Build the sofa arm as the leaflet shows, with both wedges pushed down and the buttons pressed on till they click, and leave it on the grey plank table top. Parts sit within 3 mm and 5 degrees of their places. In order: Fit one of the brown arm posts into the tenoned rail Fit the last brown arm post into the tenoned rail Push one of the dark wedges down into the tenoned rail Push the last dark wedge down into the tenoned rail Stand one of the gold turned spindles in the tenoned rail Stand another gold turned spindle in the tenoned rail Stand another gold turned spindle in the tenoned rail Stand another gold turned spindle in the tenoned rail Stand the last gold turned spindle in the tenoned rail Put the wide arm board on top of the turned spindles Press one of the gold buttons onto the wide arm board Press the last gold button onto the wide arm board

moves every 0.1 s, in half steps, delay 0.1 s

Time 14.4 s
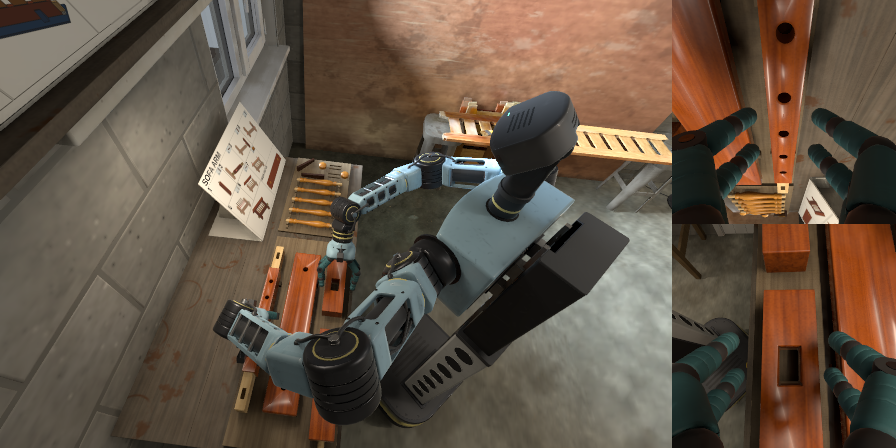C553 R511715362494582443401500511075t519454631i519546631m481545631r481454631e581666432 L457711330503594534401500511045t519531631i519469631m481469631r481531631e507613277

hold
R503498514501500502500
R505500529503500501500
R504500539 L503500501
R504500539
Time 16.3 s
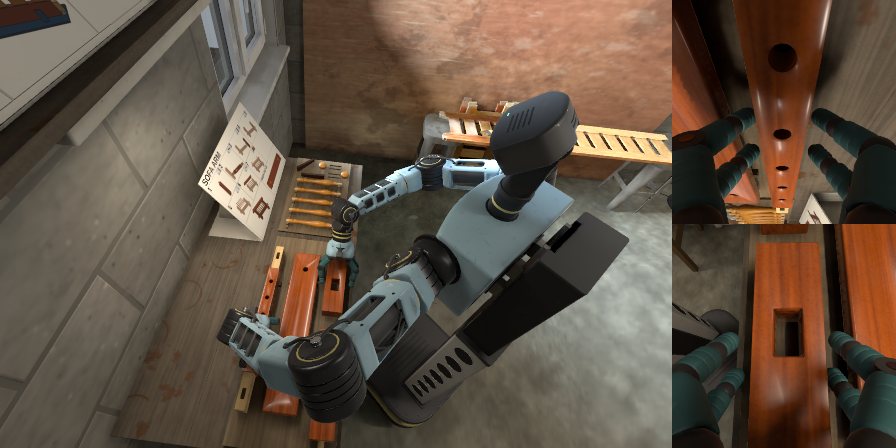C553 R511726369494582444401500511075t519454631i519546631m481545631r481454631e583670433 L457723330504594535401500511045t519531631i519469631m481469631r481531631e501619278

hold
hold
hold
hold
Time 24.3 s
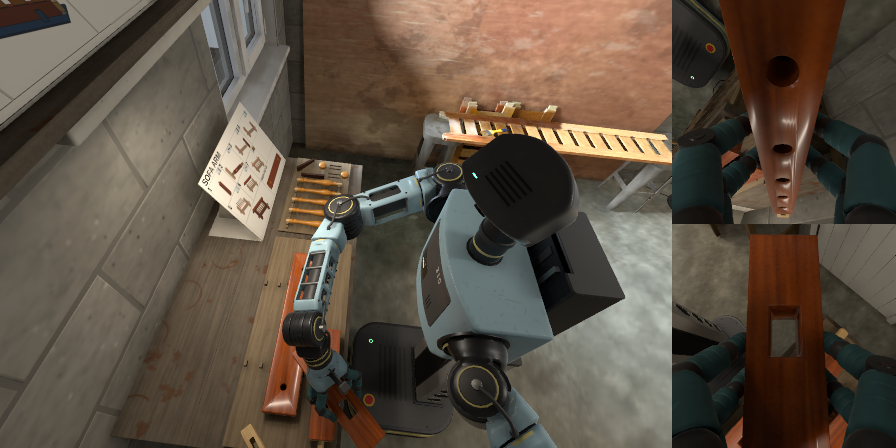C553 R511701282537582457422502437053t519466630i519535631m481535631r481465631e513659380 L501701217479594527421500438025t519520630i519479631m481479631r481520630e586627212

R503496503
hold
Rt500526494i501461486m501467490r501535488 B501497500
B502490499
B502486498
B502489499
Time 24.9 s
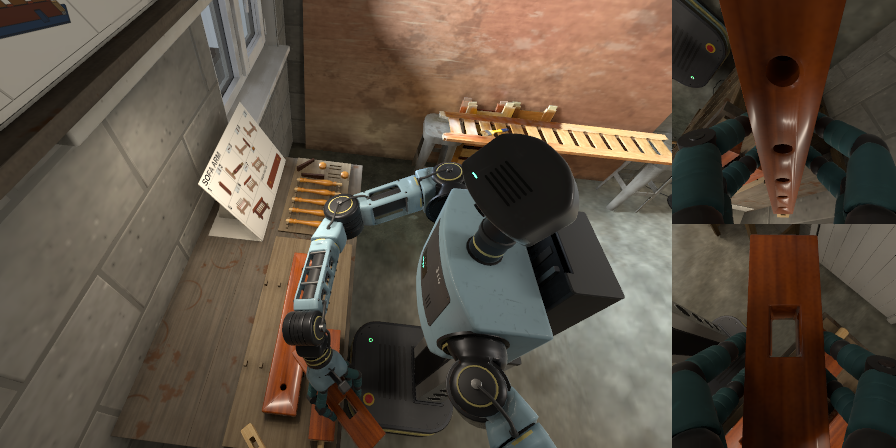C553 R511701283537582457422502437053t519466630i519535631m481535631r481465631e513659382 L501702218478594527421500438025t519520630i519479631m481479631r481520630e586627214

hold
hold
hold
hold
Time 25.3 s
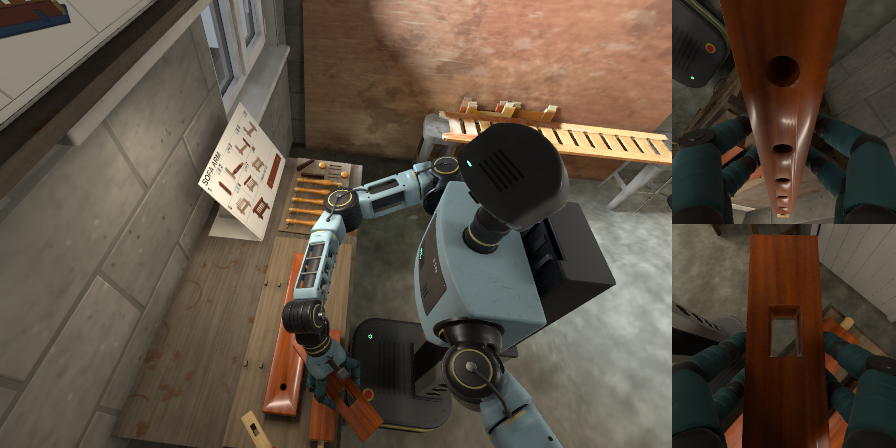C553 R510701287537582456422502438053t519466630i519535631m481535631r481465631e513659384 L500701222479594526421499438025t519520630i519479631m481479631r481520630e585627217

hold
hold
hold
hold
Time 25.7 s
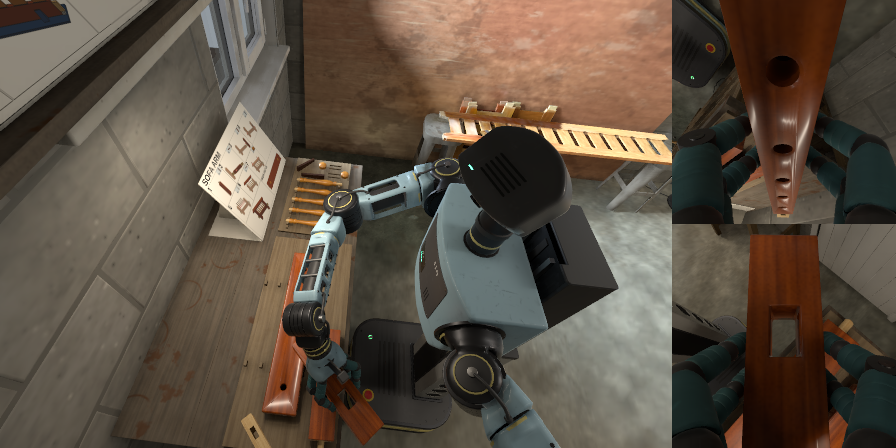C553 R510701287537582456422502438053t519466630i519535631m481535631r481465631e512659385 L500701222479594527421499438025t519520630i519479631m481479631r481520630e585627217

R498494508503512497500
R493490519506526491500
R484490537511544482500
R477490552513560475500
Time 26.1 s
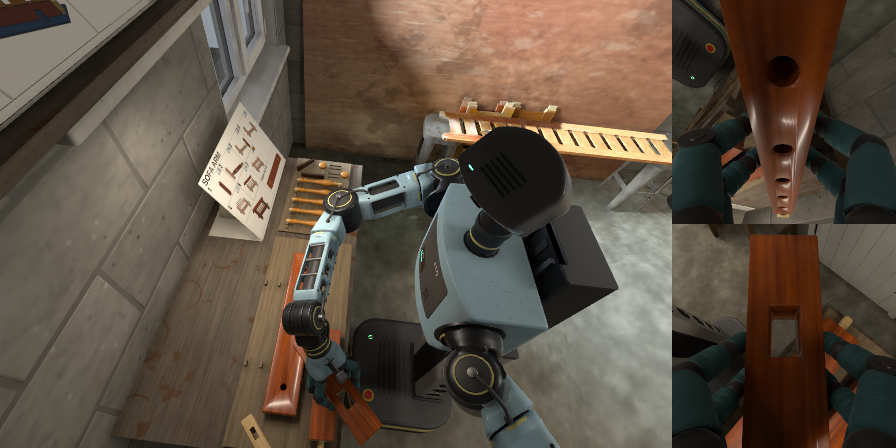C553 R509701288535582455417505444053t519466630i519535631m481535631r481465631e512659388 L500702221479594527421500438025t519520630i519479631m481479631r481520630e585627217

R466492572517574467500
R456494585519584462500 L501494504
R447496602518590455500 L496492515500506500500
R442498613517592453500 L485490531498512499500
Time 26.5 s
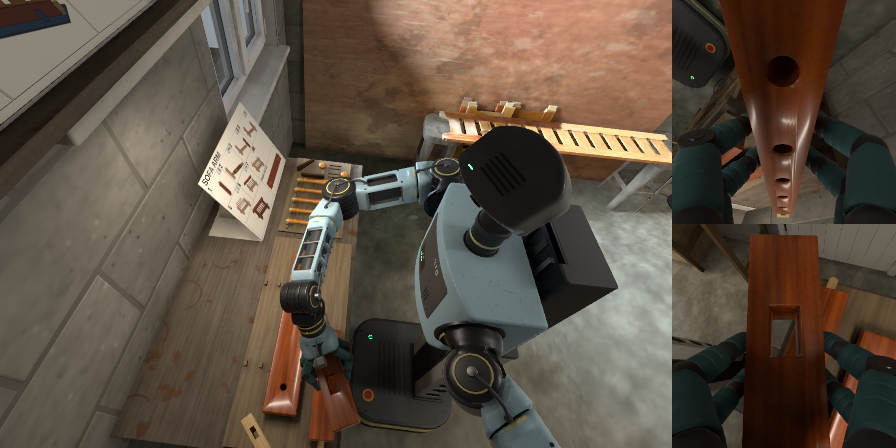C553 R503700299530581449405525483053t519466630i519536631m481535631r481465631e511659402 L500701221479594527421500438025t519520630i519479631m481479631r481520630e585627217

R438500620516592450500 L471492552498518499500
R435502625514592448500 L456496571498520499500
R432504629512590447500 L443500588498522499500
R432504629511590445500 L433504600500524500500
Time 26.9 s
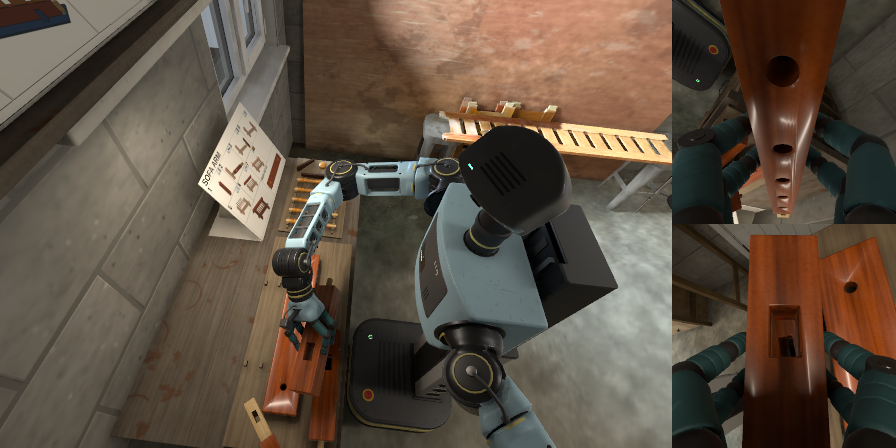C553 R494700315524578442416547528053t519466630i519536631m481535631r481465631e514660416 L496701228481594527417500445025t519520630i519479631m481479631r481520630e581628215

R433504625509590444500 L427506607499526502500
R436502621508588442500 L424508610499526502500
R438504620506588439500t499527494i501461486m501466490r501534489 L424508612499524502500
R439504618504586439500i501461486m501466490r501534489 L423510614499524502500
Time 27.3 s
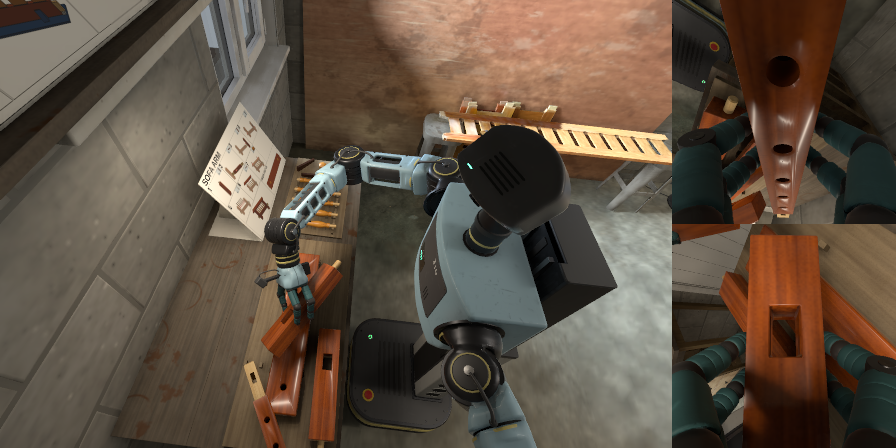C553 R482701335517575436458565564053t519466630i519536631m481535631r481466631e520660431 L485702244486595529410500457025t519520630i519479631m481479631r481520630e566634212

R436504619500586438500t500526494i501461486m501466490r501534489 L423510614502524501500
R435504623499584435500i501461486m501466490r501534489 L423510614502524501500
R432504627497582435500i501461485m501466489r501534488 L423510614501524502500
R432504629495582434500i501461486m501466489r501534488 L423508614501524502500t500480493m500536479e379556554
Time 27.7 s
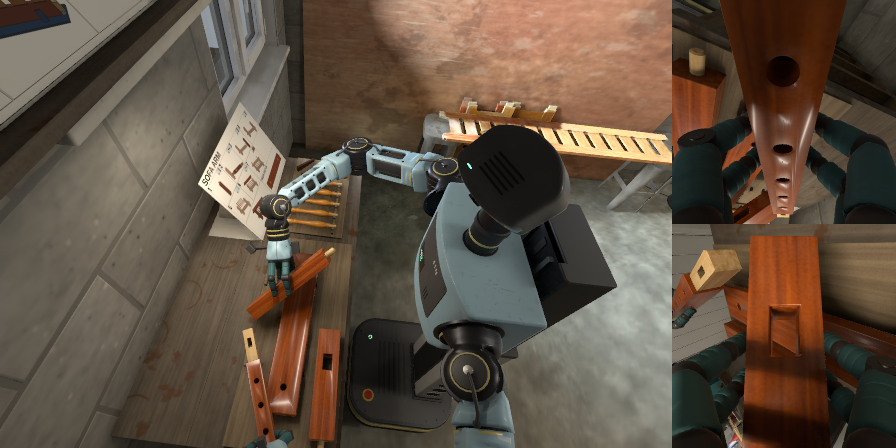C553 R470702356509570429523568570053t519466631i519536631m481535631r481466631e527660441 L470705264491595530404501471025t519520630i519479631m481479631r481520630e542647216

R432504627494580432500 L423510614501524502500e383550565
R435504623492580431500 L423508614501524502500e384540576
R439504616490578431500 L423508614501524502500e389534586
R443502609487576432500 L425508614501524502500
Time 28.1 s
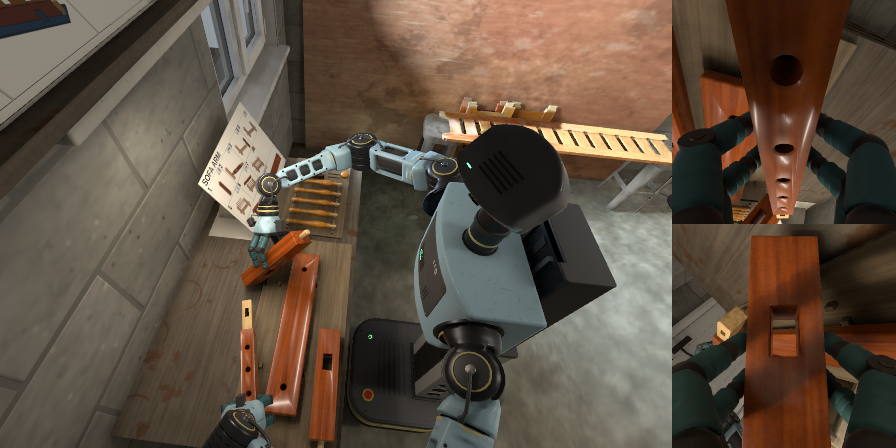C553 R460703373503566425568554550053t519466631i519536631m481535631r481466631e529659444 L459707280495595532401501483025t519521630i519479630m481479630r481521630e528653224

R451502594486570436500i501460485m501466489r501534488 L428508613501524502500
R462500579487562441500i501460485m501466489r501534488 L433508610503522503500
R471500560487552449500i501460485m501466489r501534488 L441506602503522503500
R480500544489542456500i501460485m501466489r501534488 L452504593503520503500
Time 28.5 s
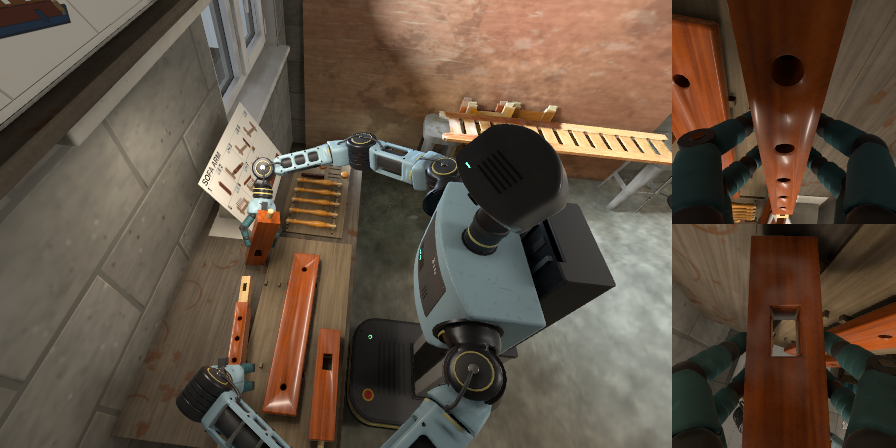C553 R450704389495561421596525513053t519466631i519536631m481535631r481466631e529659444 L446709298500595533400501496025t519521630i519479630m481479630r481521630e512658239

R485498531491532466500i501460485m501466489r501534488 L464502579503518503500
R492498521494524476500i501460485m501466489r501534488 L473500567503516503500
R497496512496516484500i501460485m501466489r501534488 L483498553501512502500
Ri501460485m501466489r501534488 L491498541501508502500
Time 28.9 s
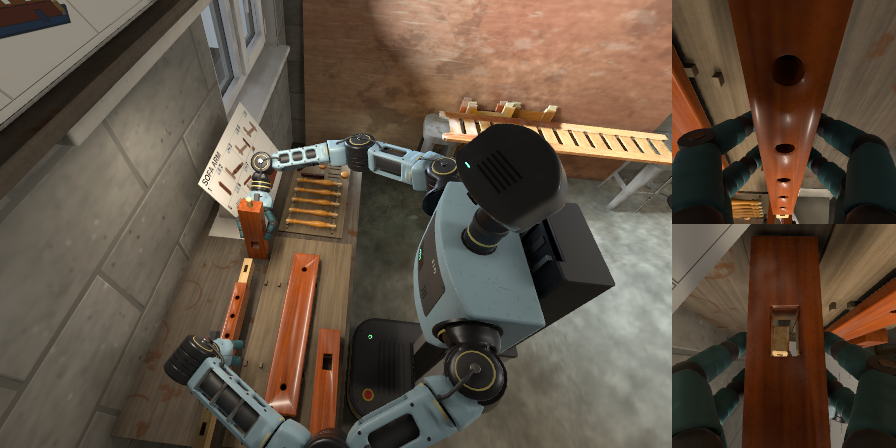C553 R447704396492558419600503492053t519466631i519536631m481535631r481466631e528659442 L439711312503594534400501507025t519521630i519479630m481479630r481521631e504659253

Ri501460485m501466489r501534488 L498496524
Ri501460485m501466489r501534488
Ri501460485m501466489r501534488 L501496502
Ri501460485m501466489r501534488
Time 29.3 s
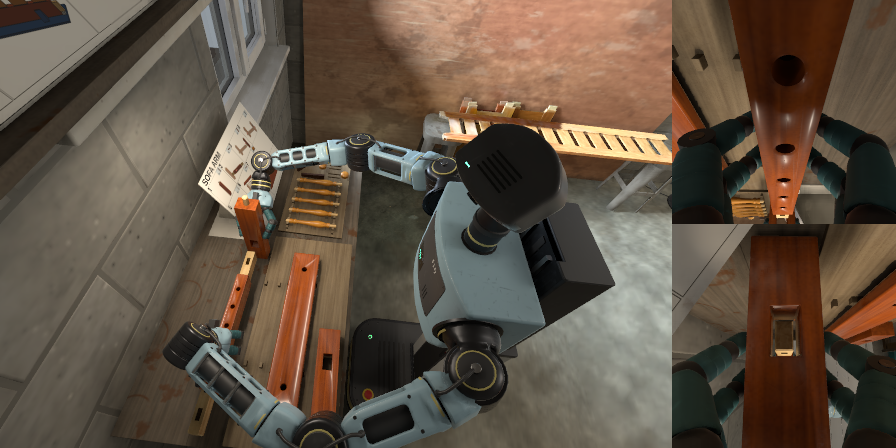C553 R446704396491557419599500488053t519466631i519536631m481535631r481466631e528659442 L437711317504594534401500511025t519521630i519480630m481479630r481521631e502658258

Ri501460485m501466489r501534488
Ri501460485m501466489r501534488 L504496499502502501500
Ri501460485m501466489r501534488
Ri501460485m501466489r501534488
Ri501460485m501466489r501534488
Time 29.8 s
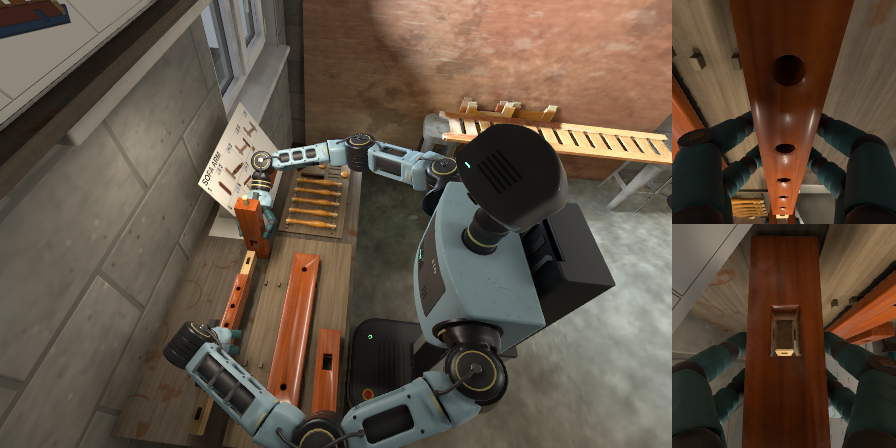C553 R446704396491557419599500488053t519466631i519536631m481535631r481466631e528659442 L437711318504594534401500511025t519521630i519479630m481479630r481521631e501658259

Ri501460485m501466489r501534488
Ri501460485m501466489r501534488
R505496497i501460485m501466489r501534488 L504496495
R505496495i501460485m501466489r501534488
Ri501460485m502466489r501534488
Ri501460485m502466489r502534488
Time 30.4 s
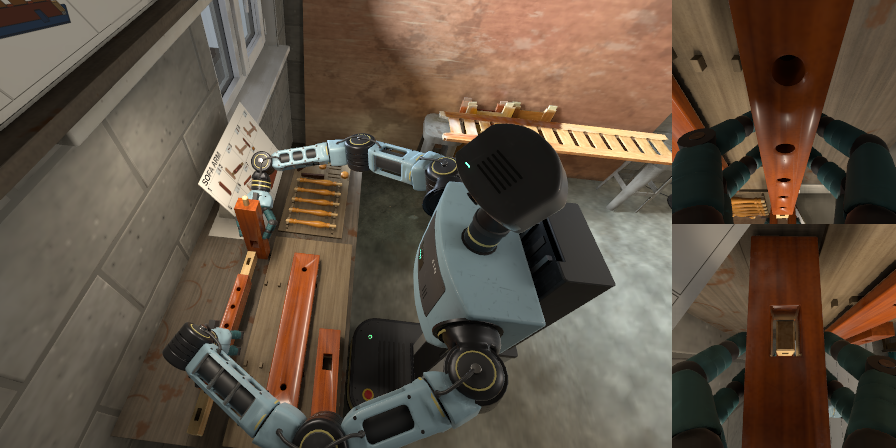C553 R446704396491557419599500488053t519466631i519536631m481535631r481466631e528659442 L437711317504594534401500512025t519521630i519479630m481479630r481521631e502659258

Ri501460485m502466489r502534488
Ri501460485m502466489r502534488
Ri502460485m502466489r502534488
R504498501i502460485m502466489r502534488 L504494507
R503502503500498500500i502460485m502466489r502534488 L507494521502498501500
R503504505i502460485m502466489r502534488 L508494533502498499500
R502506507498498501500i502460485m502466489r502534488 L508496538
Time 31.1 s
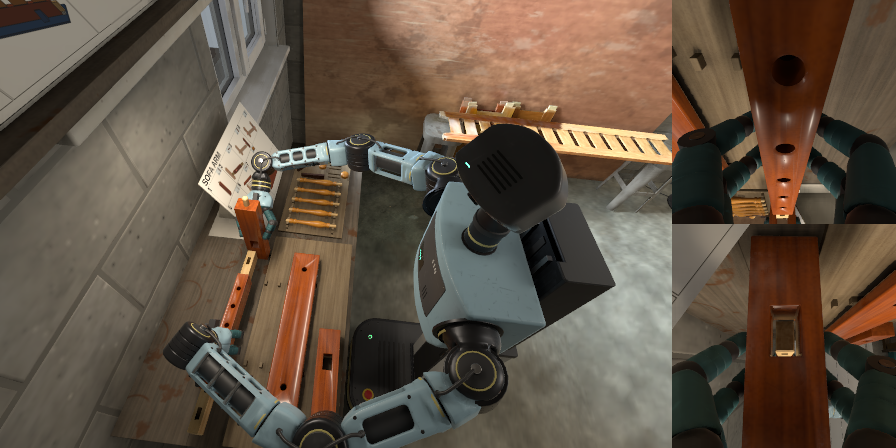C553 R447704396491557419599500489053t519466631i519536631m481535631r481466631e528659442 L438711318504594534401500511025t519521630i519479630m481479630r481521631e501659259

R503504505498498501500i502460485m502466489r502534488 L507496529
R503502503i502460485m502466489r502534488
Ri502460485m502466489r502534488 L505496505
Ri502460486m502466489r502534489
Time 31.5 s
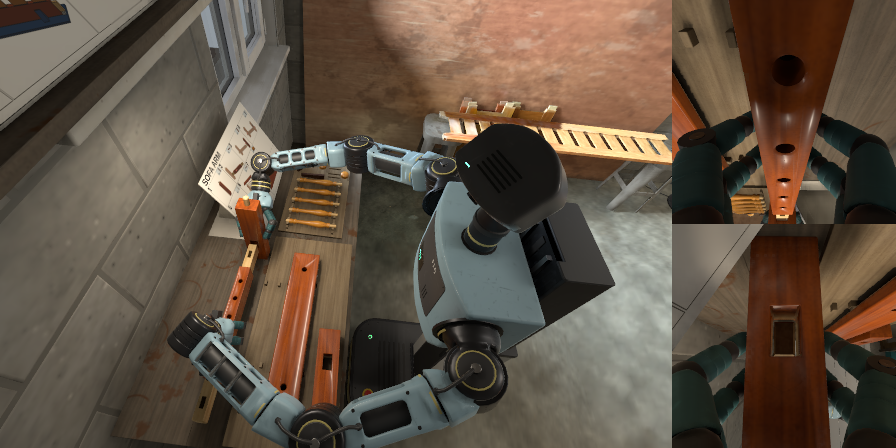C553 R446706397492556418600500490053t519466631i519536631m481535631r481466631e527660441 L438711324504594535401501511025t519521630i519479630m481479630r481521631e501659262

Ri502460486m502466489r502534489 L504496499
Ri502460486m502466489r502534489
Ri502460485m502466489r502534488
Ri502460486m502466489r502534489 L503494503
Ri502460486m502466489r502534489 L504494507501500502500
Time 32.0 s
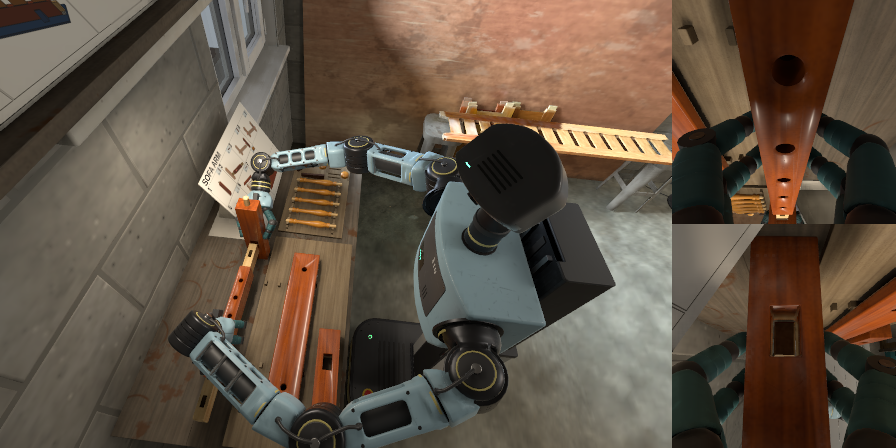C553 R446706397492556418599500490053t519466631i519536631m481535631r481466631e527660441 L438711324504594535401500511025t519521630i519479630m481479630r481521631e500659262

Ri502460486m502466489r502534489 L505492512
Ri502460486m502466489r502534489 L505494512
Ri502460486m502466489r502534489 L505494514
Ri502460486m502466489r502534489 L505496514
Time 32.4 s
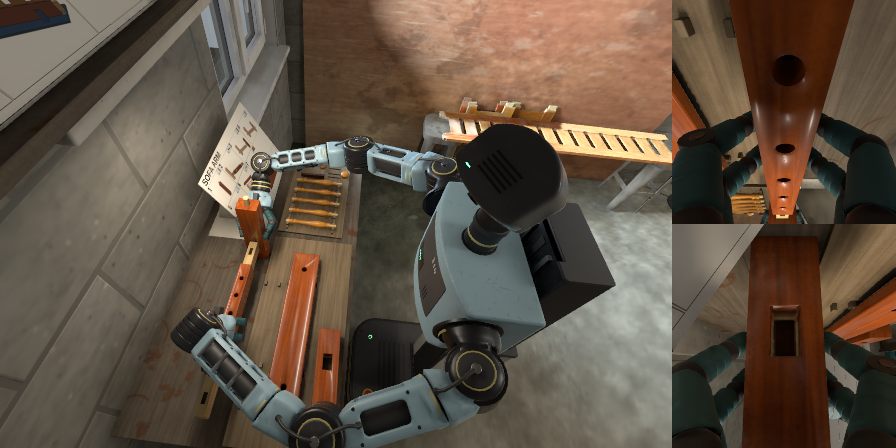C553 R446706397492556418599500490053t519466631i519536631m481535631r481466631e527660441 L439711326503594535401500511025t519521630i519480630m481479630r481521631e500659263

Ri502460486m502466489r502534489 L505496514
Ri502460486m502466489r502534489 L505496514
Ri502460486m502466489r502534489 L505494512
Ri502460486m502466489r502534489 L505494512
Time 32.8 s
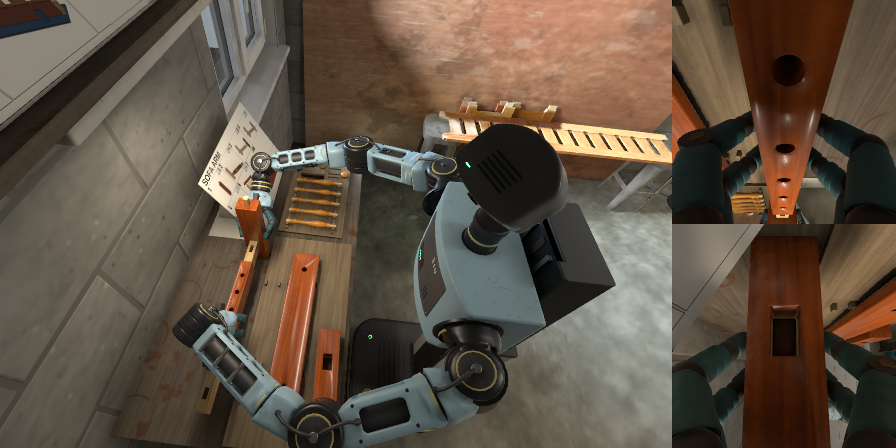C553 R446706397492556418599500490053t519466631i519536631m481535631r481466631e527660441 L439711328503594535401499511025t519521630i519479630m481479630r481521631e500659264

Ri502460486m502466489r502534489 L505494512
Ri502460486m502466489r502534489 L505496514
Ri502460486m502466489r502534489 L505496514
Ri502460486m502466489r502534489 L505496514
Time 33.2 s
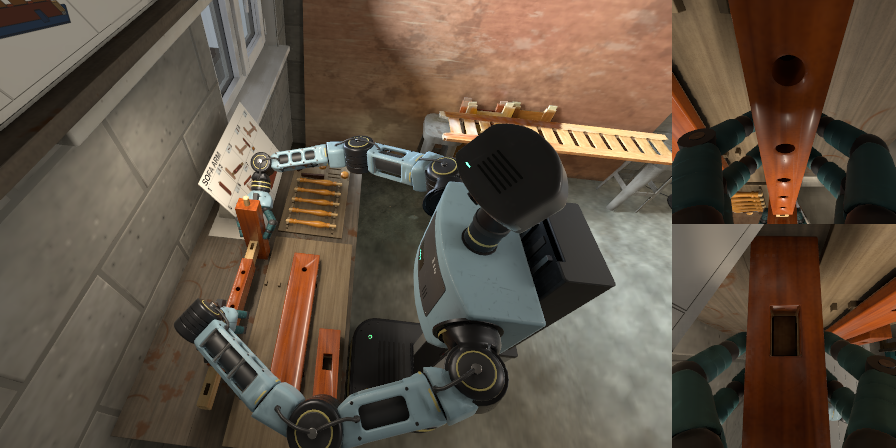C553 R446706397492556418599500490053t519466631i519536631m481535631r481466631e527660441 L439711331503594535401499511025t519521630i519479630m481479630r481521631e500659266

Ri502460486m502466489r502534489 L505496512
Rt499526494i502460486m502466489r502534489 L505496512t500479492i500534481
Ri502460486m502466489r502534489 L505494514
Ri502460486m502466489r502534489 L505494514
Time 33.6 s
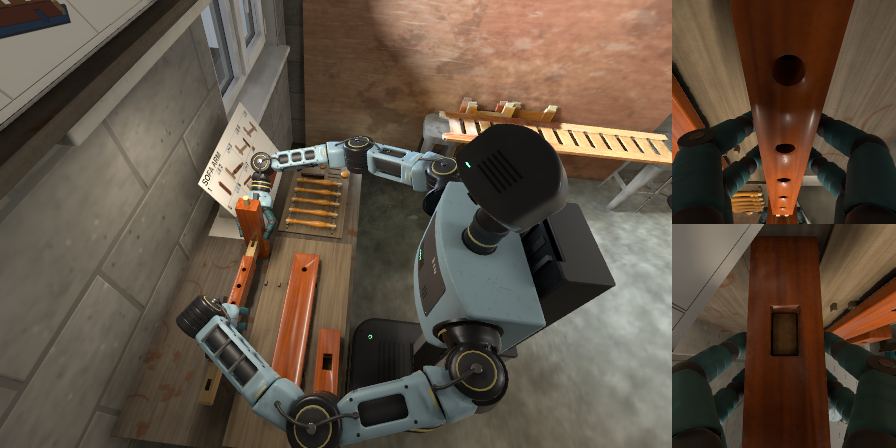C553 R446706397492556418599500490053t518466631i519536631m481535631r481466631e527660441 L439711333503594535401499511025t519521630i519480630m481479630r481521631e499659267

Ri502460486m502466489r502534489 L506494514
Ri502461486m502466489r502534489 L507496512502498501500
Ri502461486m502466489r502534489
Ri502461486m502466489r502534489 L503496503
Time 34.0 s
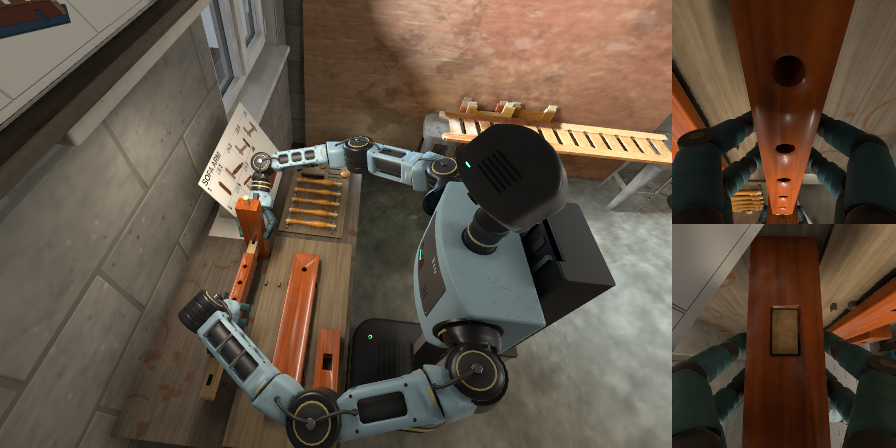C553 R446706397492556418599500490053t518466631i519536631m481535631r481466631e527660441 L440711335503594535401499510025t519521630i519480630m481479630r481521631e499659268

Ri502461486m502466489r502534489
Ri502461486m502466489r502534489
Ri502461486m502466489r502534489
Ri502461486m502466489r502534489
Ri502461486m502466489r502534489 L505496505
Ri502461486m502466489r502534489 L506496514
Ri502461486m502466489r502534489 L508496525
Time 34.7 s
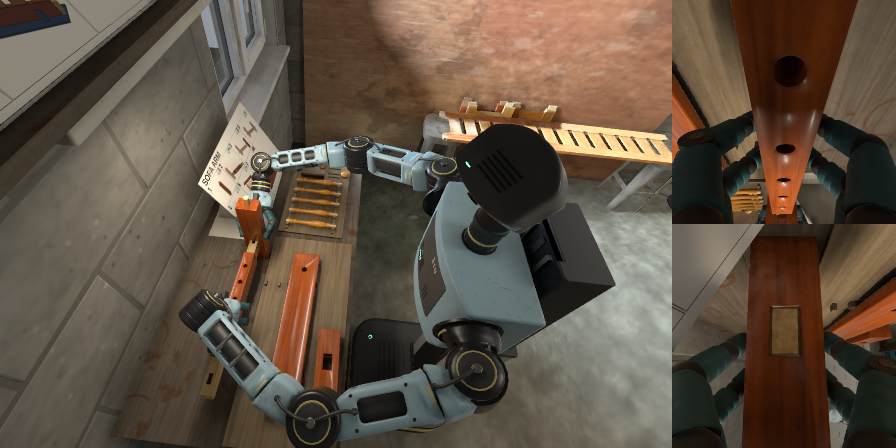C553 R446706397492556418599500490053t518466631i519536631m481535631r481466631e527660441 L440711336503593535401499510025t519521630i519480630m481479630r481521631e499659269

Ri502461486m502466489r502534489 L508496533
Ri502461486m502466489r502534489 L508496538
Ri502461486m502466489r502534489 L508498539500500500500
Ri502461486m502466489r502534489 L508498538
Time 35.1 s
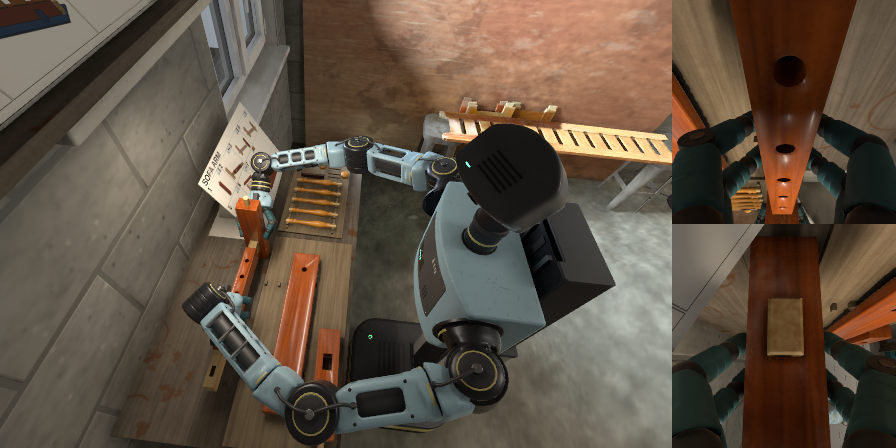C553 R446706397492556418600500490053t518466631i519536631m481535631r481466631e527660441 L440711341503594535401499510025t519521630i519480630m481479630r481521631e498659273

Ri502461486m502466489r502534489 L508498531
Ri502461486m502466489r502534489 L507496521
Ri502461486m502466489r502534489 L505496512
Ri502461486m502466489r502534489
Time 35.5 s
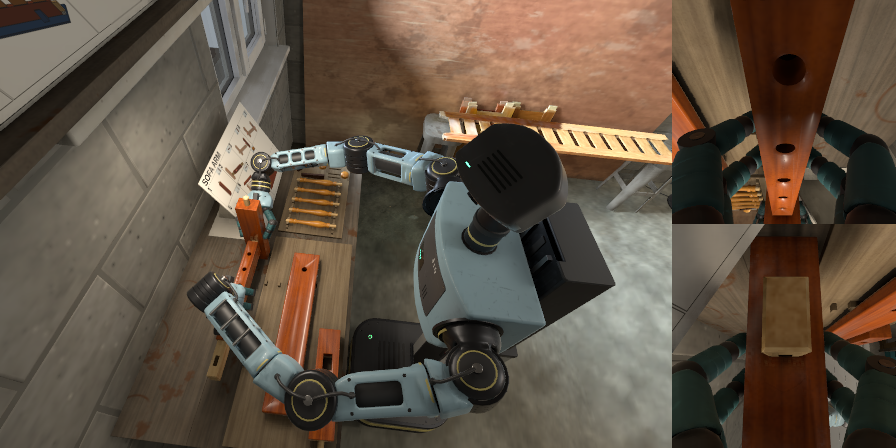C553 R446706397492556418600500490053t518466631i519536631m481535631r481466631e527660441 L441711346503594535401499510025t519521630i519480630m481479630r481521631e498658277

Ri502461486m502466489r502534489
Ri502461486m502466489r502534489
Ri502461486m502466489r502534489
R503498497t500520496i501469491m501474493r501526493
Rt500507500i500489499m500491499r500509499
Rt500499500i500501500m500501500r500499500
Rt500497500i500503500m500503500r500497500
Rt500495500i500505500m500505500r500495500
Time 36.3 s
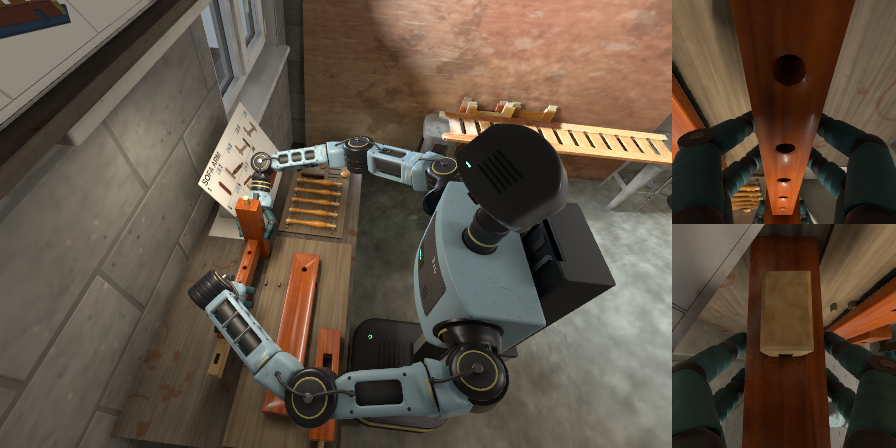C553 R446706397492556418599500490058t518464631i519538631m481538631r481463631e527660441 L441711347503594535401499510025t519521630i519480630m481479630r481521631e498658277

Rt500490500i500508500m500509500r500491500
Rt500492500m500506500r500493500
Rt500496500i500503500m500503500
R506496502 Li501534482r501465481
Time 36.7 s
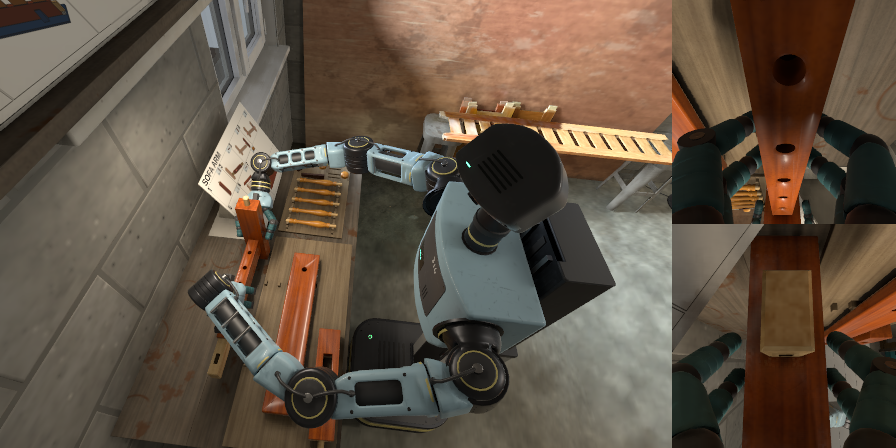C553 R446706397492556418599500490073t518456631i519545631m481544631r481456631e527660441 L441711347503594535401499510025t519521630i519480630m481479630r481521631e498658277

R506490514
R510482532
R509472556
R512458572
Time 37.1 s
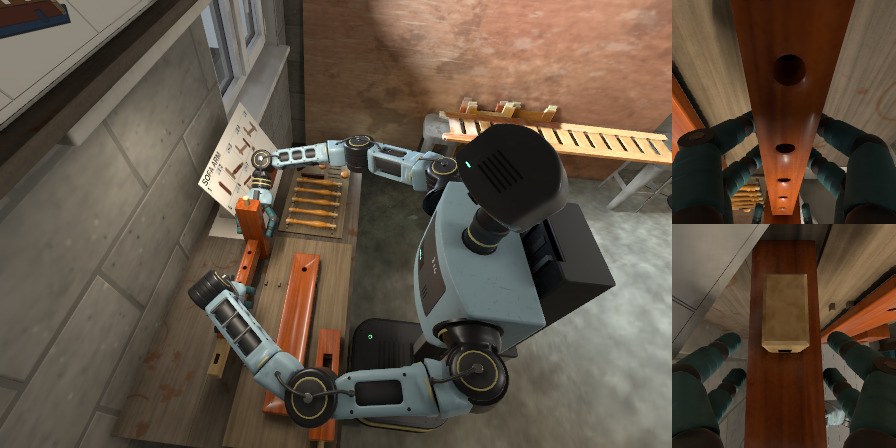C553 R447704401492556418599500490073t518456631i519545631m481544631r481456631e528659442 L441711347503594535401499510025t519521630i519480630m481479630r481521631e498658277

R512432572502500501500
R511404559504500499500
R508380538509500498500
R506364514513498497500e497430510
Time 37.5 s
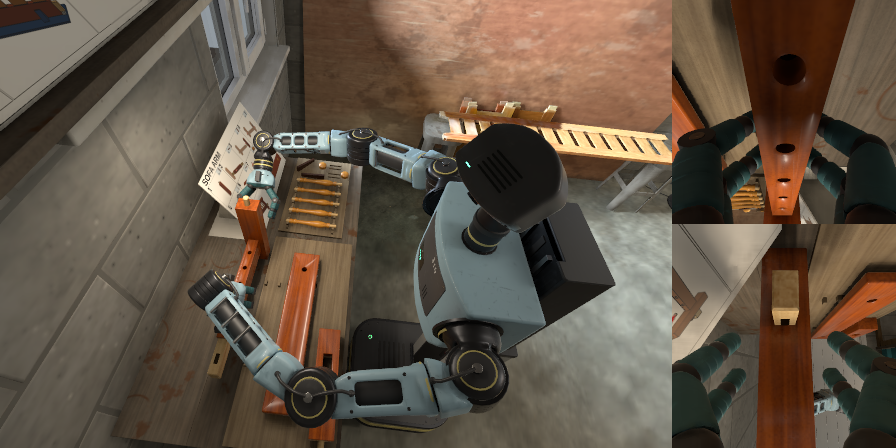C553 R448691412491558419599500489073t518456631i519545631m481544631r481456631e529653445 L441711347503594535401499510025t519521630i519480630m481479630r481521631e498658277

R504358493521498498500
R503360474528500497500
R499368450536500495500
R498382425543500495500
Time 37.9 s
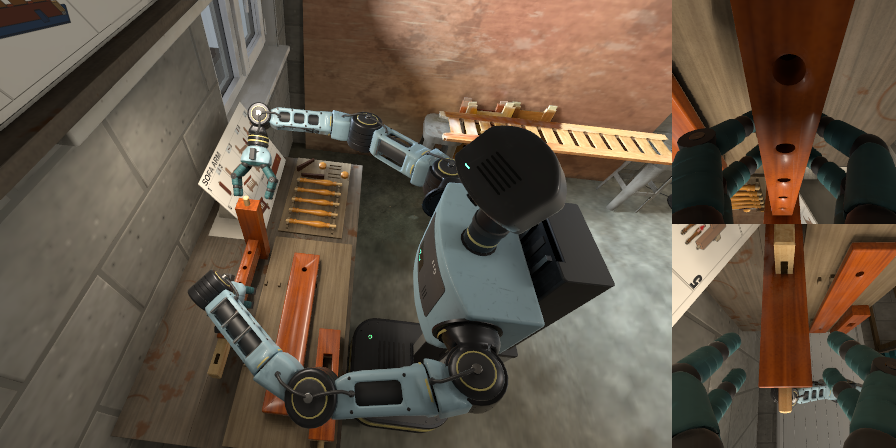C553 R448669410493569428599500490073t518456631i519545631m481544631r481456631e528640446 L441711347503594535401499510025t519521630i519480630m481479630r481521631e498659277

R494408401549500495500
R493434382555500494500
R491460375557502495500
R490480371559502495500
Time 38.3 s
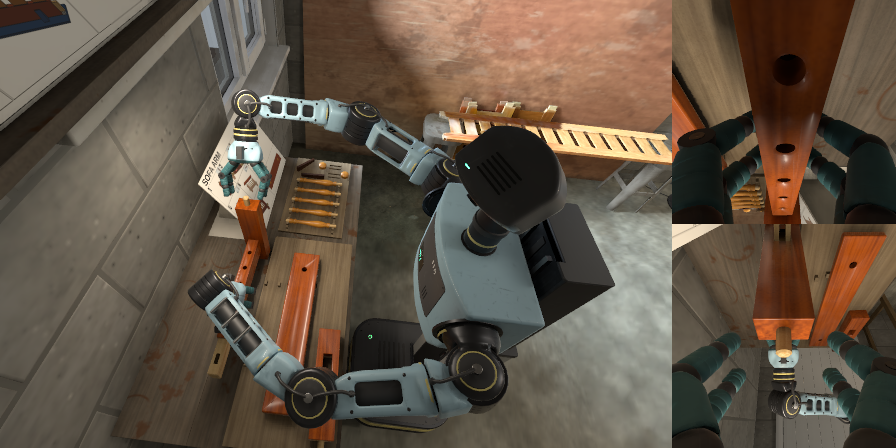C553 R446658394496587450599499490073t518456631i519545631m481544631r481456631e522628436 L441711347503594535401499510025t519521630i519480630m481479630r481521631e498659277

R489510373557502495500
R491538375555502496500
R492572392551500497500
R495598412542500497500
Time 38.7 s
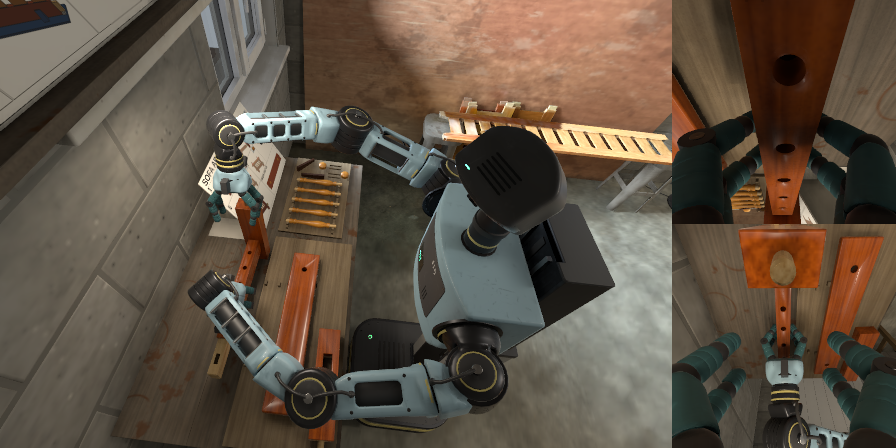C553 R444662374498598479599499489073t518456631i519545631m481544631r481456631e514623416 L441711347503594535401499510025t519521630i519480630m481479630r481521631e498659277

R498616437534500499500
R500622456525500499500
R502618471518500501500
R503608482513500499500
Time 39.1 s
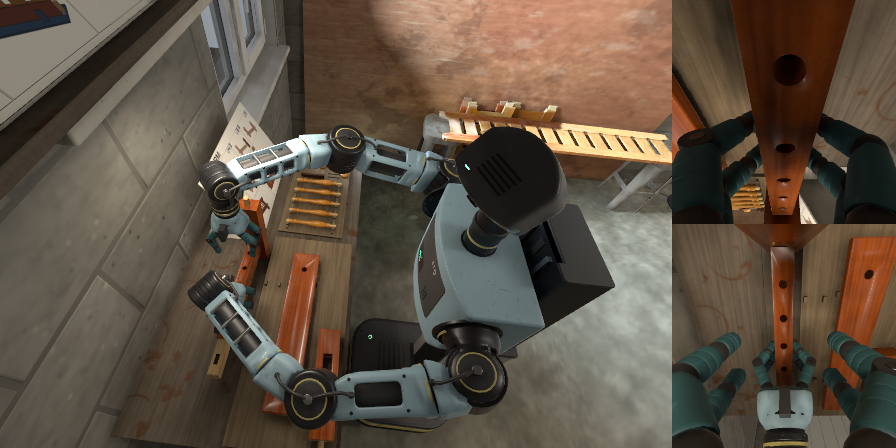C553 R443681366500600496599500489073t518456631i519545631m481544631r481456631e511630406 L441711347503594535401499510025t519521630i519480630m481479630r481521631e498659277

R505594491508500500500
R504578495506500502500
R505560497
R505544497
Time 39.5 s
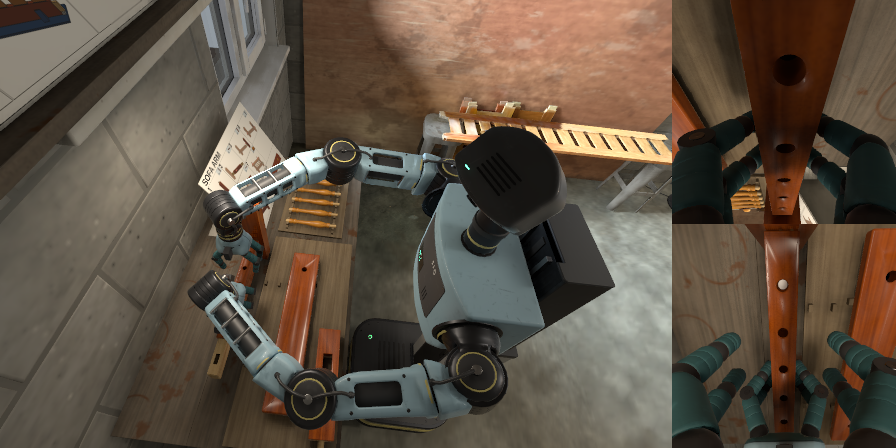C553 R443695365500600500599500489073t518456631i519545631m481544631r481456631e510636404 L441711347503594535401499510025t519521630i519480630m481479630r481521631e498659277

R504528499502500501500
hold
hold
hold
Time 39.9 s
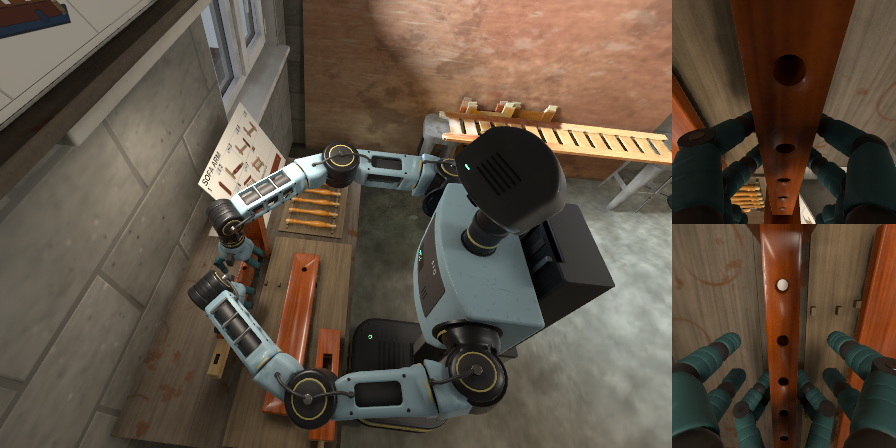C553 R443699365500600501599501489073t518456631i519545631m481544631r481456631e509637404 L441711347503594535401499510025t519521630i519480630m481479630r481521631e498659277

hold
hold
hold
R503498503
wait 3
R504514501t500506500i500494500m500494500r500506500
R504532501t500512500i500488500m500488500r500512500
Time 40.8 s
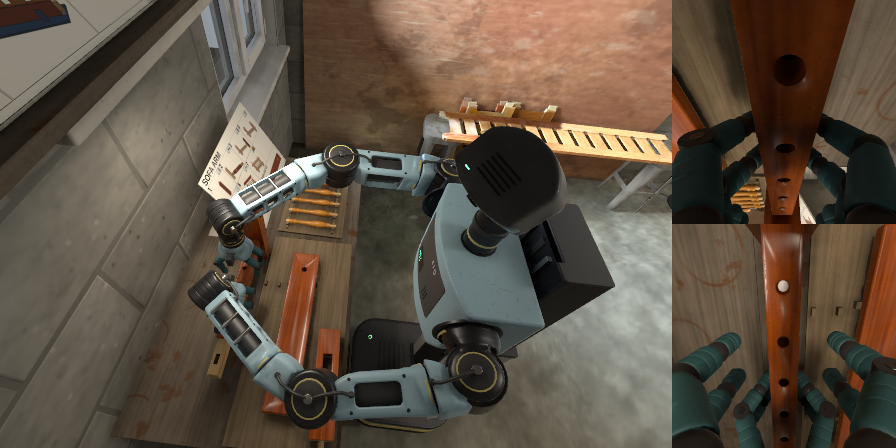C553 R443699365499600501599501489070t518457631i519544631m481543631r481457631e509638404 L441711347503594535401499510025t519521630i519480630m481479630r481521631e498659277

R504550501500502500500t500512500m500488500r500512500
R502556499t500501500i500498500m500498500r500502500
R502552501t500507499i500488499m500488499r500511499
R504542499t500503500i500495500m500496500r500504500
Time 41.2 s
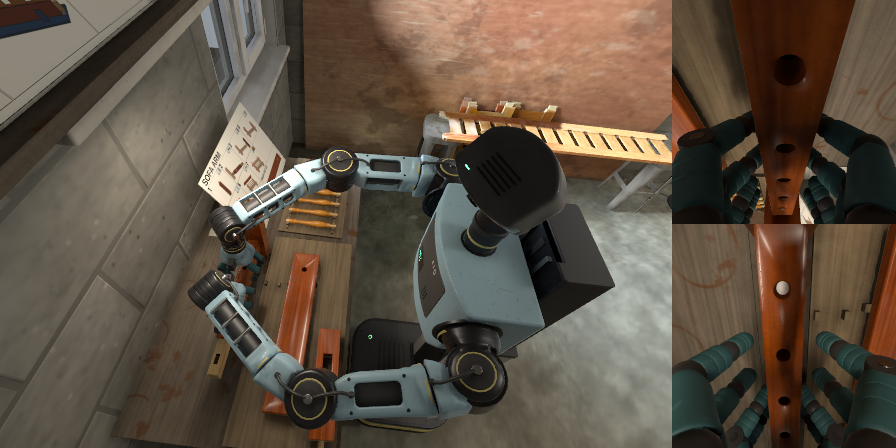C553 R443708365500600501599500488052t518466631i519534631m481534631r481466631e509642403 L441711347503594535401499510025t519521630i519480630m481479630r481521631e498659277

R504526501499500502500t500510499i500486498m500487498r500514498
Rt500501500i500501500m500501500r500499500
Rt500499500i500502500r500498500
hold
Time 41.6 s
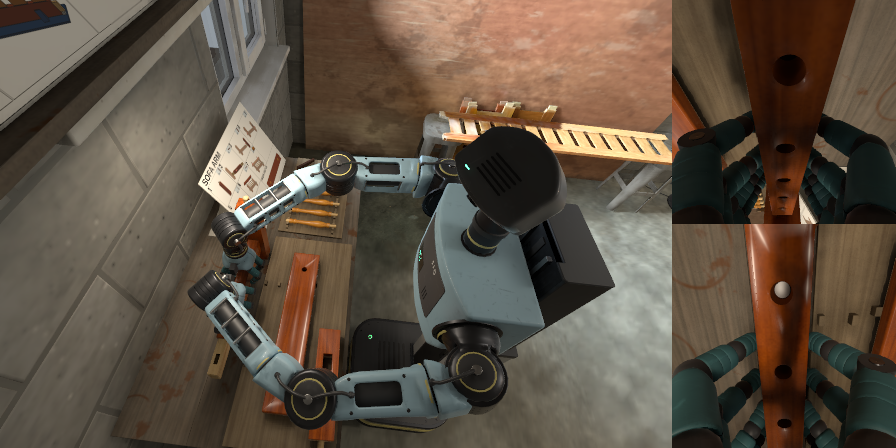C553 R443711365499600501599501488040t518472631i519528631m481528630r481472631e509643403 L441711347503594535401499510025t519521630i519480630m481479630r481521631e498659277

hold
hold
Rt500512500i500488500m500489500r500511500
hold
Rt500512500i500488500m500489500r500512500
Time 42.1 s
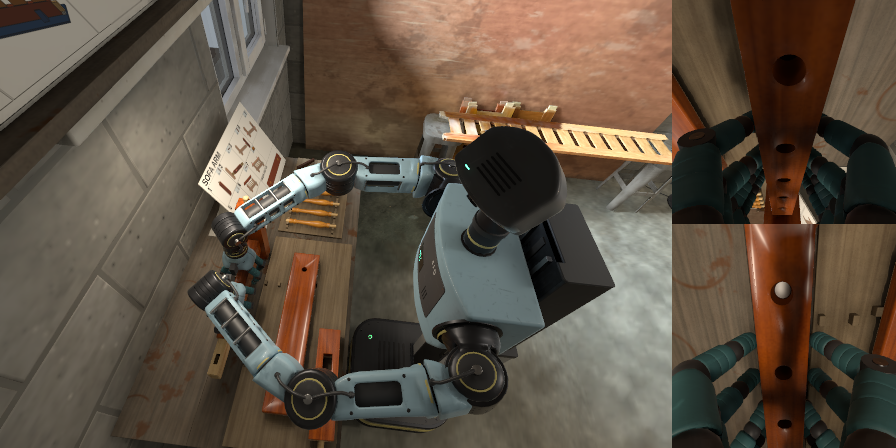C553 R443711365499600501599501488039t518473631i519528631m481528631r481472631e509643403 L441711347503594535401499510025t519521630i519480630m481479630r481521631e498659277

Rt500499500i500501500m500501500r500501500
Rt500510496i500485494m500486495r500513495
Rt500519492i500471487m500472488r500527488
Rt500526487i500462479m500463480r500536480
Rt500525488
Rm500464481
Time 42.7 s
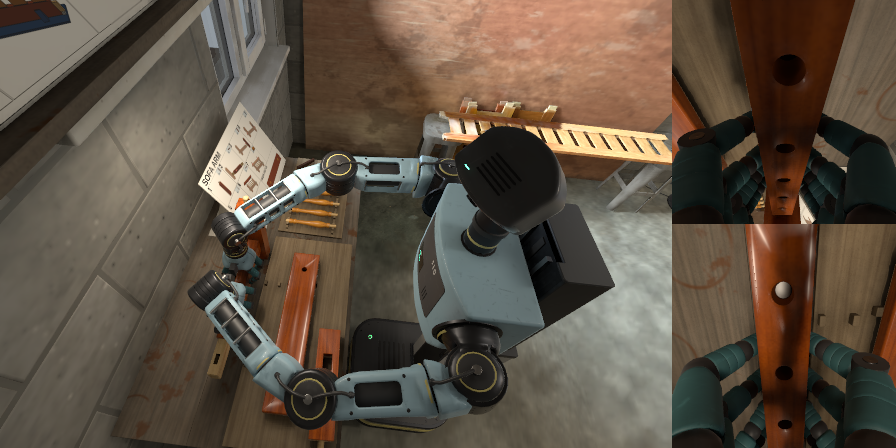C553 R443711365499600500599501488025t518480630i519521631m481521630r481480630e509643403 L441711347503594535401499510025t519521630i519480630m481479630r481521631e498659277

Rt500524489
L504498499500500500500t500484495i501526489m501528487r501472487
Lt500494498i500509497m500510497r500490497
Lt500501500i500499500m500499500r500501500
Lt500503500i500497500m500497500r500503500
Lt500505500i500496500m500496500r500505500
Lt500518500i500483500m500483500r500518500
Lt500522500i500477500m500478500r500522500
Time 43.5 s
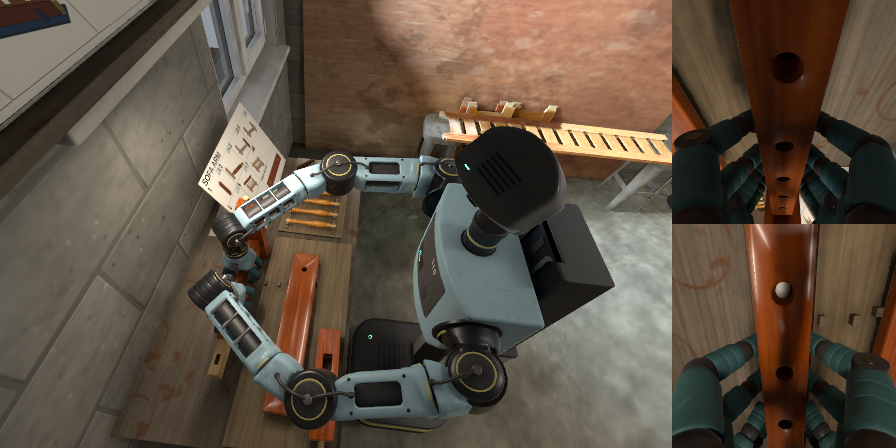C553 R443712365499600501599501488025t518480630i519521631m481522631r481480630e509644403 L441711347503594535401499510032t519525630i519476631m481476631r481524631e498659277

Lt500517500i500482500r500518500
Li500490500m500490500
Lt500502500
L502496499
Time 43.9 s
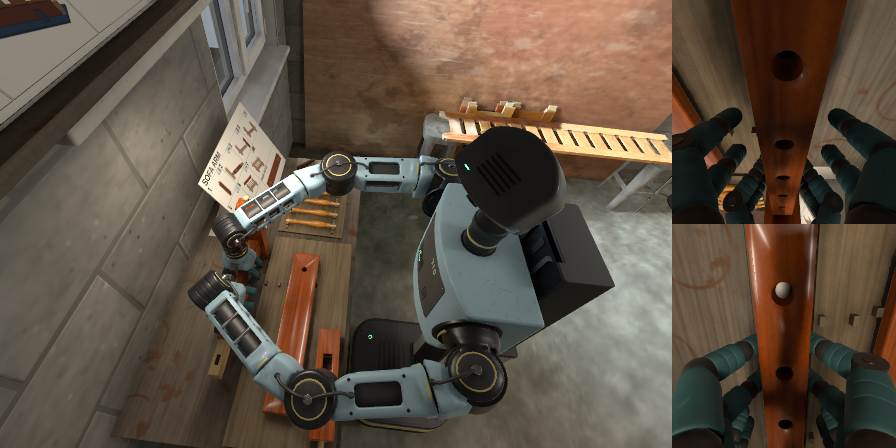C553 R443712365499600501599501488025t518480630i519521631m481522631r481480630e509644403 L441711347503594535401499510073t519545631i519456631m481456631r481544631e498659277

L502482494
L502462486
L502438476
L505420468501506502500
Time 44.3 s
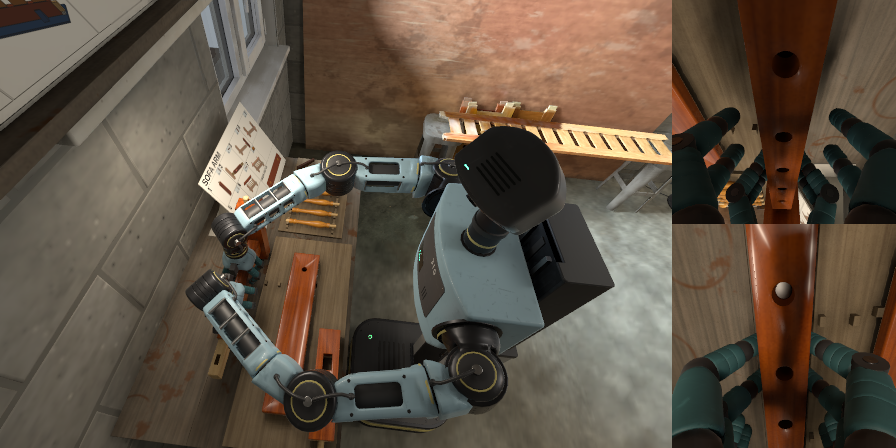C553 R443712365499600501599501488025t518480630i519521631m481522631r481480630e509644403 L441707345503594535401499510074t519546631i519455631m481455631r481546631e497657275

L517424461505532512500
L532440457508560523500
L550466454510582532500
L563484451510594538500
